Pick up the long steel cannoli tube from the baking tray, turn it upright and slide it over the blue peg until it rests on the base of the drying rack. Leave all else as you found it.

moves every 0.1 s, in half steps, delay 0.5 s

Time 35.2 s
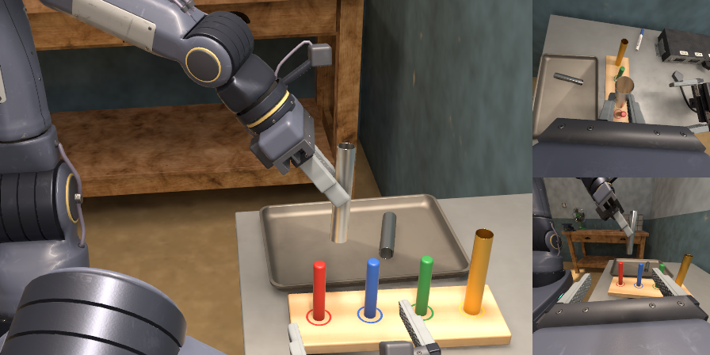C532 R517631392485507599598490516110e472571320 L522618429563577490496491401021e415547456

hold
hold
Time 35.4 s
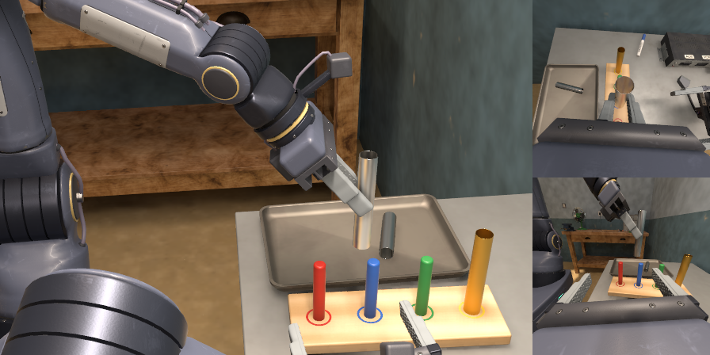C532 R517631392485507599598490516110e472571320 L527619426565576496497498400021e418547447

hold
hold
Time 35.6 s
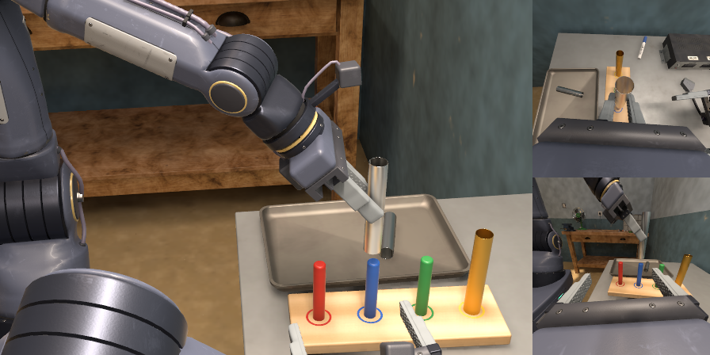C532 R517631392485507599598490516110e472571320 L528619425566575498497500400021e418547444

hold
hold
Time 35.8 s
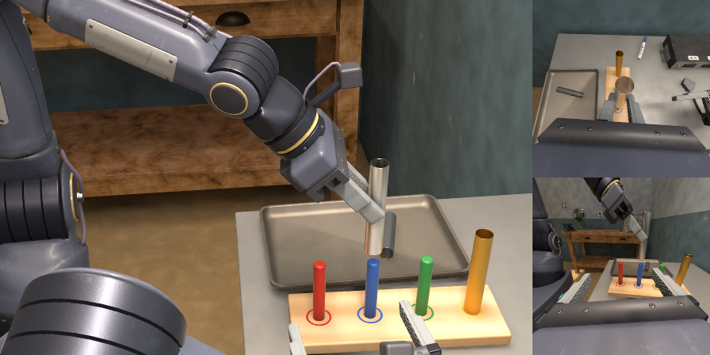C532 R517631392485507599598490516110e472571320 L529619425566575498497500400021e419547444

L497498502
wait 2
L499500503
L499504503
L499510503
L499512503502500499500
L499512503
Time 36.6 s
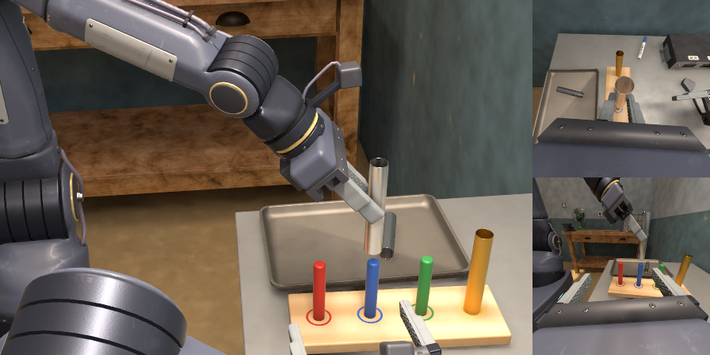C532 R517631392485507599598490516110e472571320 L528619425566575498497500400021e418547444

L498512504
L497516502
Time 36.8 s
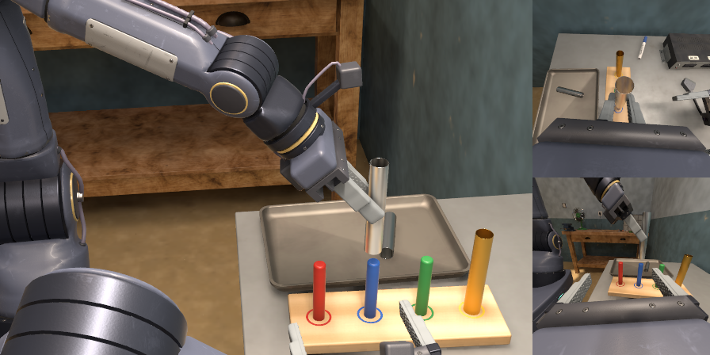C532 R517631392485507599598490516110e472571320 L529620425566575498497500400021e419547444

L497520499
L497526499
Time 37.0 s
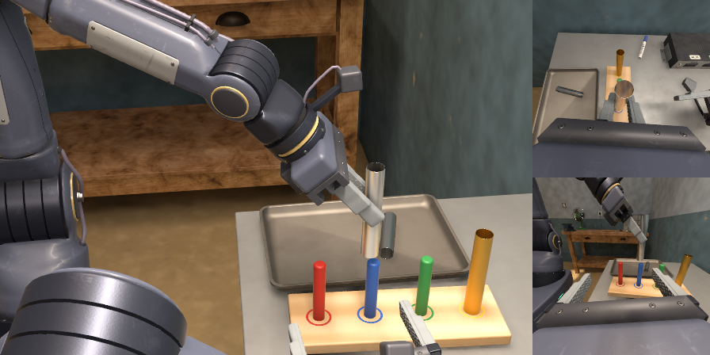C532 R517631392485507599598490516110e472571320 L529622426566575498497500400021e419547443

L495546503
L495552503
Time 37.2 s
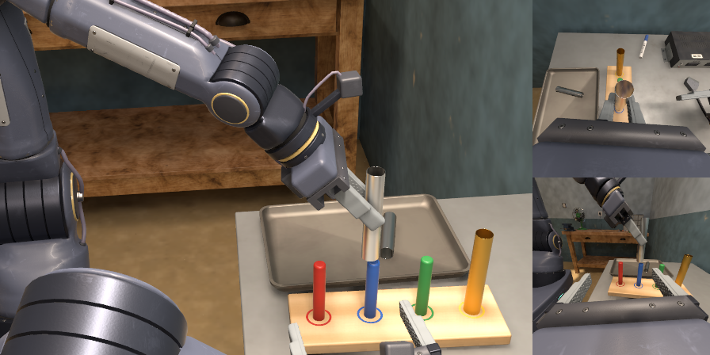C532 R517631392485507599598490516110e472571320 L529623426566575499497501400021e420547442

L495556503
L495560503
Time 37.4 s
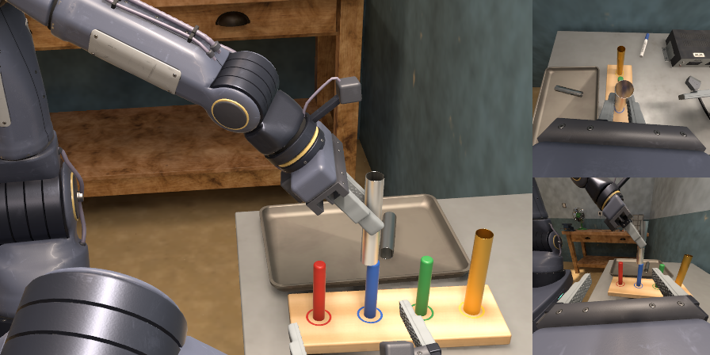C532 R517630392485507599598490516110e472571320 L529624426567574498497500400021e420547442

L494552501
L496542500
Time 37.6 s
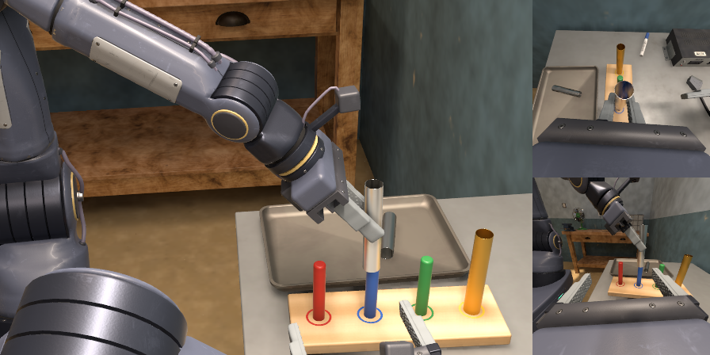C532 R517631392485507599598490516110e472571320 L529629426567574499497501400021e422548440

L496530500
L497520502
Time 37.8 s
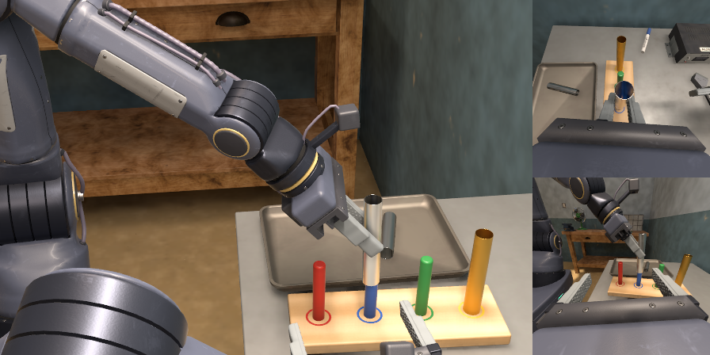C532 R517631392485507599598490516110e472571320 L529635426567574498497500400021e425549437

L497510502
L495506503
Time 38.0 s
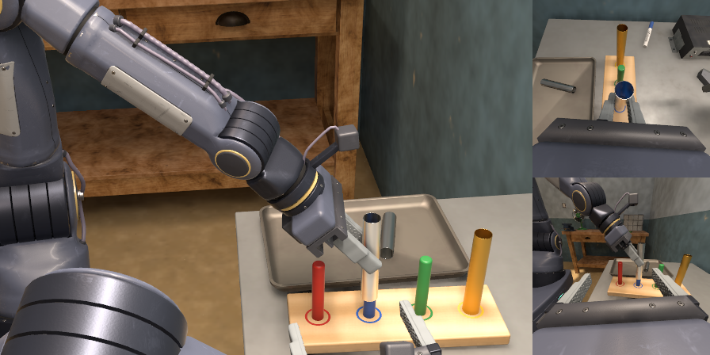C532 R517631392485507599598490516110e472571320 L529641426567574499497501400021e428550434

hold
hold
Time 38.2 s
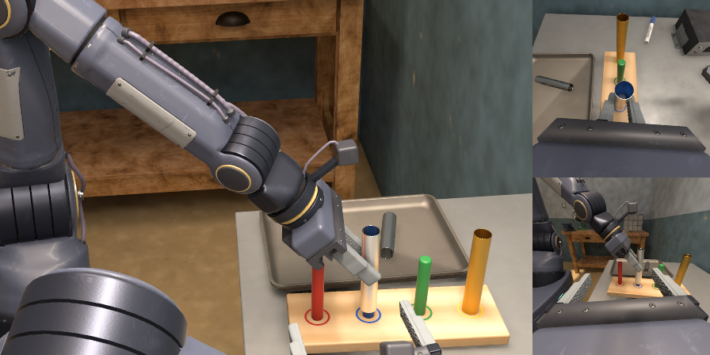C532 R517631392485507599598490516110e472571320 L529645426567575499497501400021e430551433

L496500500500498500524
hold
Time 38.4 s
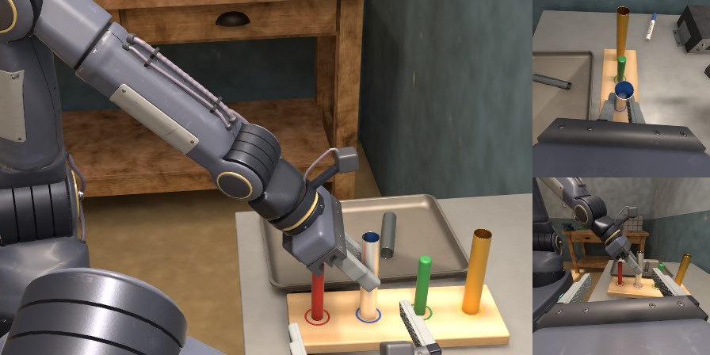C532 R517631392485507599598490516110e472571320 L529647426566575499497501400021e431551432

hold
hold
L497500502
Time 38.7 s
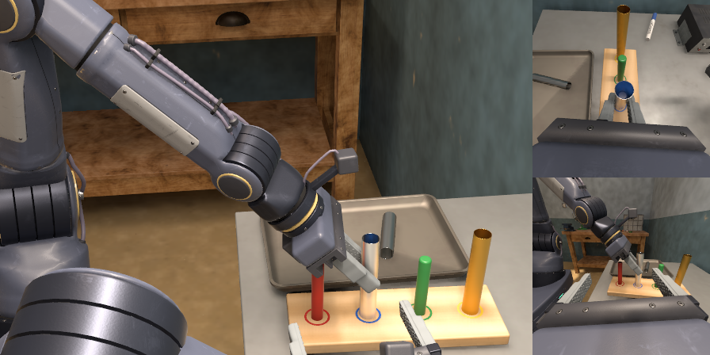C532 R517631392485507599598490516110e472571320 L529647426566575499497501400021e431551432

hold
hold
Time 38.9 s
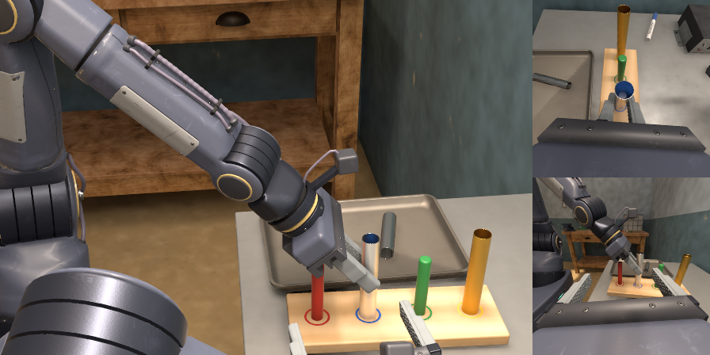C532 R517631392485507599598490516110e472571320 L529647426566575499498501400021e431551432

hold
hold
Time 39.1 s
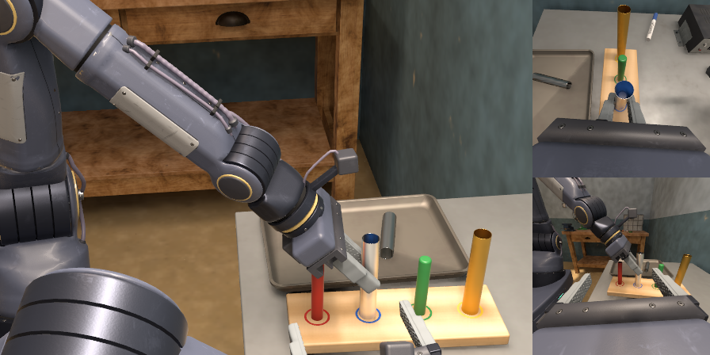C532 R517631392485507599598490516110e472571320 L529647426566575499498501400036e431551432

hold
hold
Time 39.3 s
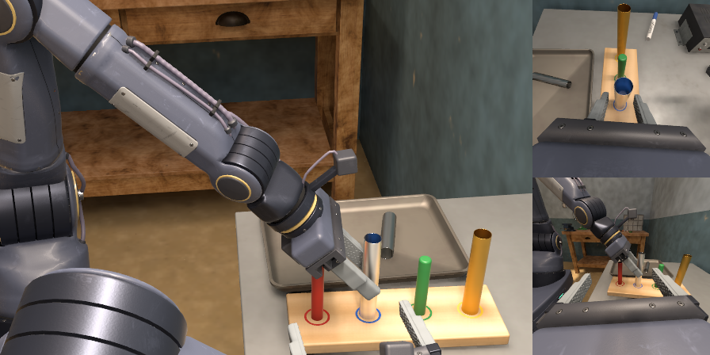C532 R517631392485507599598490516110e472571320 L529647426566575499498501400045e431551432

hold
L494494501
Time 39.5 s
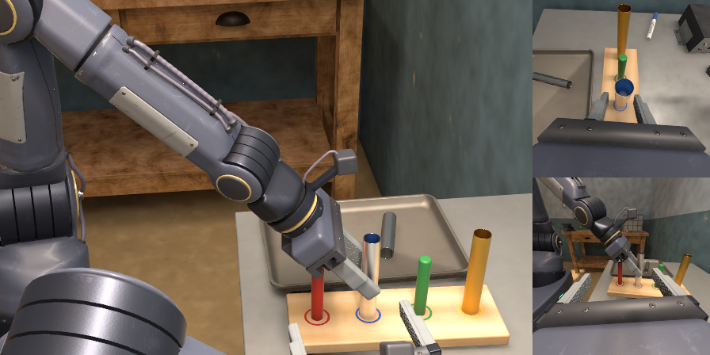C532 R517631392485507599598490516110e472571320 L529647426566575499498501400045e431551432

L489488501
L479476500
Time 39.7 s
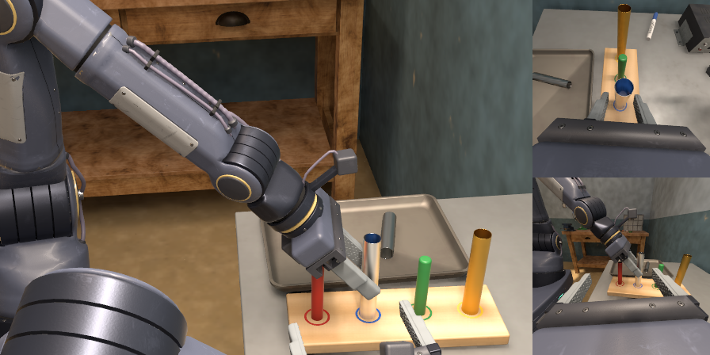C532 R517631392485507599598490516110e472571320 L529647426566575499498501400045e431551432

L469462502
L460446502
L457436501
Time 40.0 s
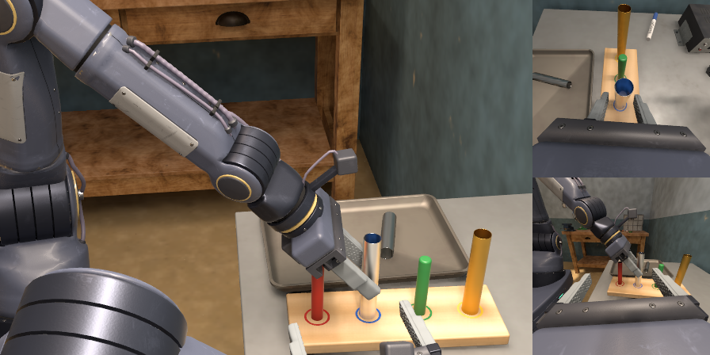C532 R517631392485507599598490516110e472571320 L528646426566575499498501400045e431551432

L457432501
L460430502500500500500
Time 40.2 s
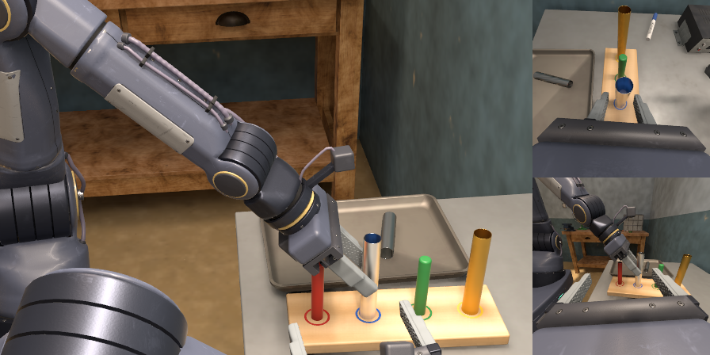C532 R517631392485507599598490516110e472571320 L527644426566575499498501400045e428550433

L469440502
L478460501
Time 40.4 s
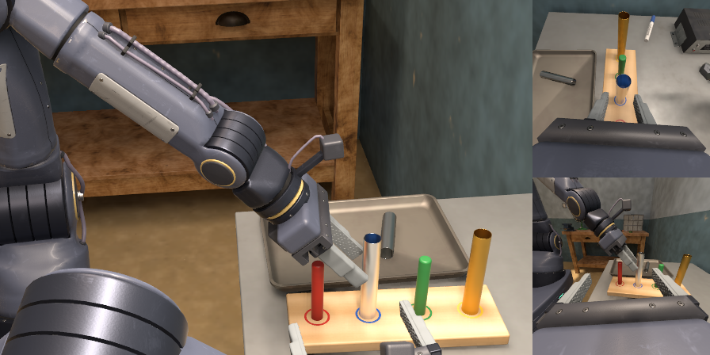C532 R517631392485507599598490516110e472571320 L522639426567575499498501400045e421548436

L487476501
hold
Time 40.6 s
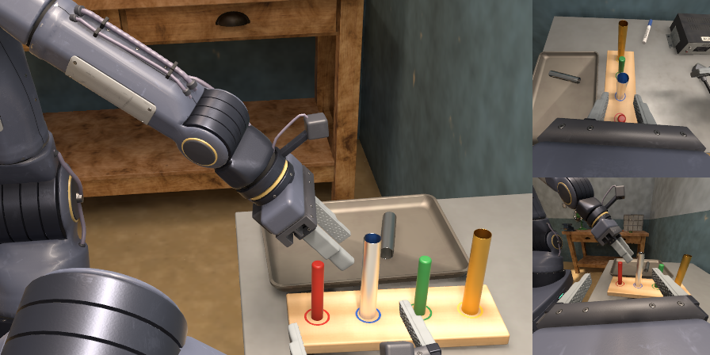C532 R517631392485507599598490516110e472571320 L518631426566575499498501400045e413547440

hold
hold
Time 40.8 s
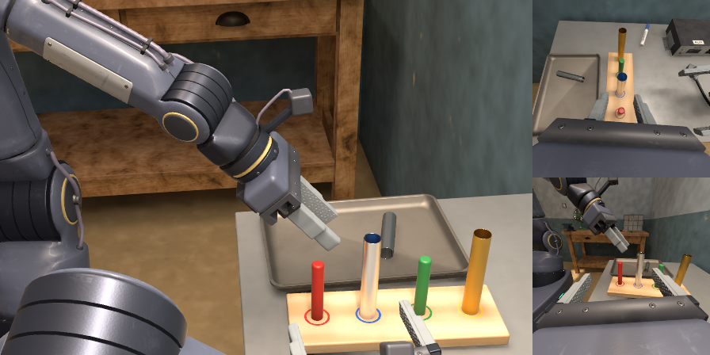C532 R517630392485507599598490516110e472571320 L514625426566575499497500400045e407547445

L498498501
hold
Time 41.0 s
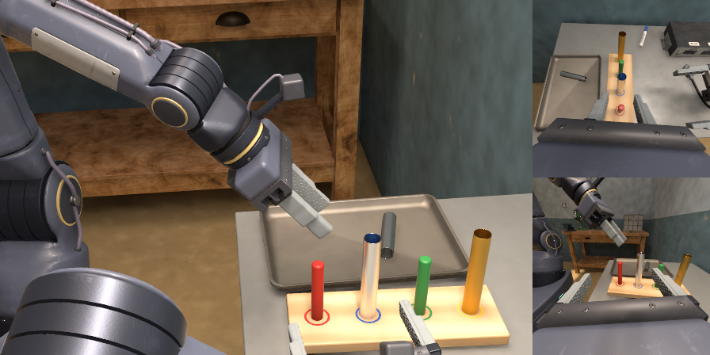C532 R517631392485507599598490516110e472571320 L513622426566575499498500400045e404547446

L498498501
L500496500
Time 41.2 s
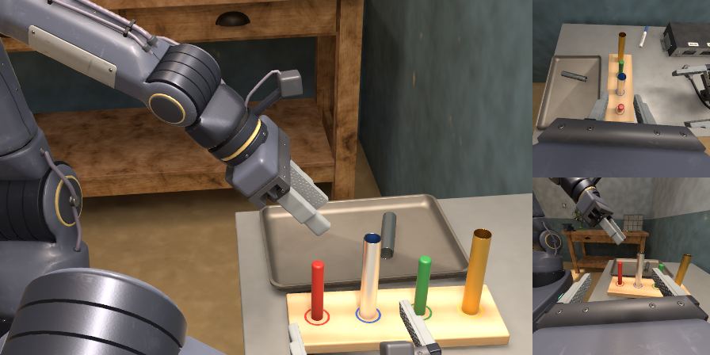C532 R517631392485507599598490516110e472571320 L513622426566575499498501400045e404547446

hold
hold
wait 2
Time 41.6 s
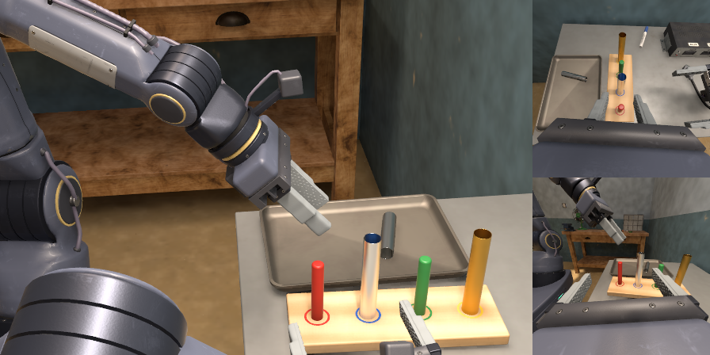C532 R517631392485507599598490516110e472571320 L513622426566575499498501400045e404547446

hold
hold
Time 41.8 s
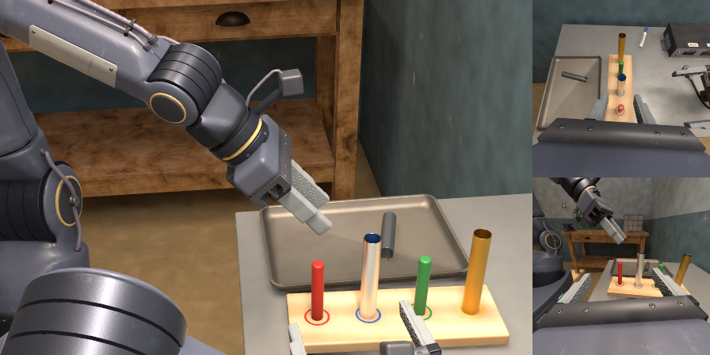C532 R517631392485507599598490516110e472571320 L513621426566575499498501400045e404547446

hold
hold
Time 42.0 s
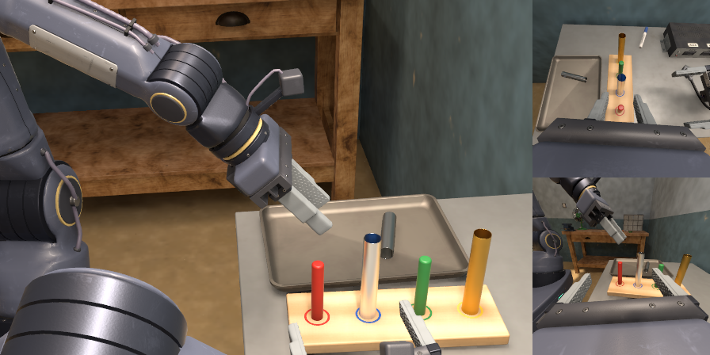C532 R517631392485507599598490516110e472571320 L513621426566575499498501400045e404547446

hold
hold
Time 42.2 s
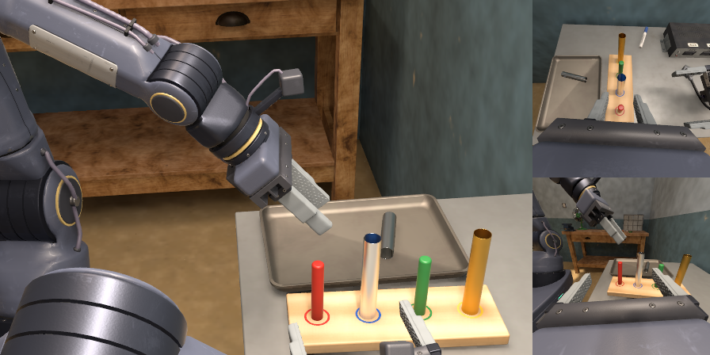C532 R517631392485507599598490516110e472571320 L513621426566575499498501400045e404547446

hold
hold
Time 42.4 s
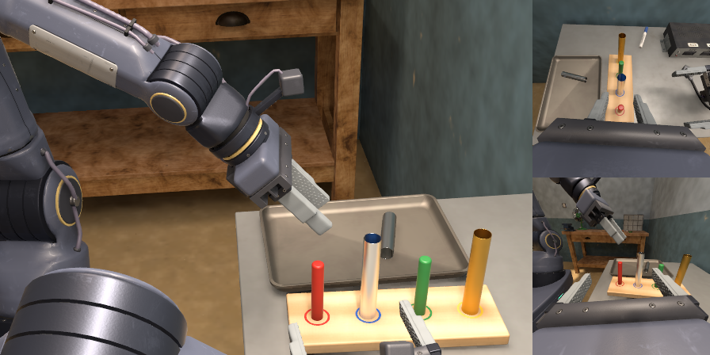C532 R517631392485507599598490516110e472571320 L513621426566575499498501400045e404547446

hold
hold
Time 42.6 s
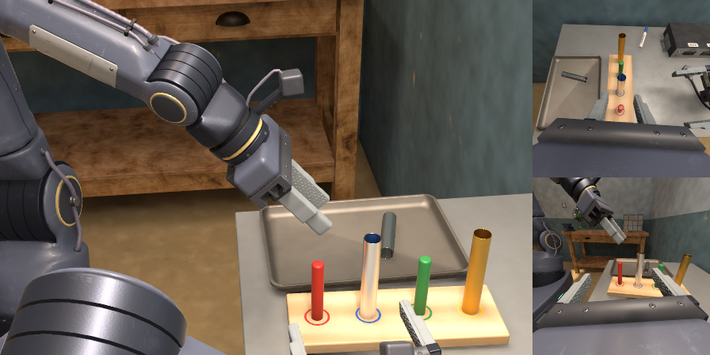C532 R517631392485507599598490516110e472571320 L513621426566575499498501400045e404547446

done
